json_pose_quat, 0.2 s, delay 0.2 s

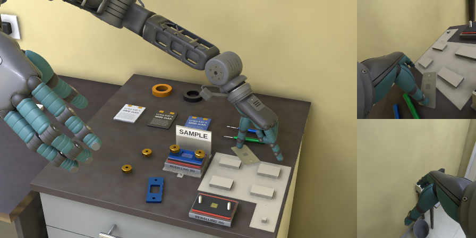R 571 -60 1243, 46 52 -72, 81 -58 10, 96, tips 15 -12 123, 21 106 124, 4 106 125, -13 107 122. L 471 545 822, 13 0 -99, -99 0 -13, 70, tips 15 11 123, 15 -105 124, 6 -43 74, -10 -40 66. Base. Camera 966 -362 1547, -54 65 -53, 77 64 -1
{"right": {"position": [0.571, -0.060, 1.243], "rotation": [0.128, -0.818, -0.438, -0.349], "gripper": 0.096, "thumb": [0.015, -0.012, 0.123], "index": [0.021, 0.106, 0.124], "middle": [0.004, 0.106, 0.125], "ring": [-0.013, 0.107, 0.122]}, "left": {"position": [0.471, 0.545, 0.822], "rotation": [0.045, -0.705, 0.707, -0.047], "gripper": 0.070, "thumb": [0.015, 0.011, 0.123], "index": [0.015, -0.105, 0.124], "middle": [0.006, -0.043, 0.074], "ring": [-0.010, -0.040, 0.066]}, "base": [0.000, 0.000, 0.000]}

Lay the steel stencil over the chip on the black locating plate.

{"left": {"position": [0.468, 0.543, 0.833], "rotation": [0.048, -0.704, 0.707, -0.049], "gripper": 0.066, "thumb": [0.014, 0.007, 0.124], "middle": [0.006, -0.044, 0.074]}}
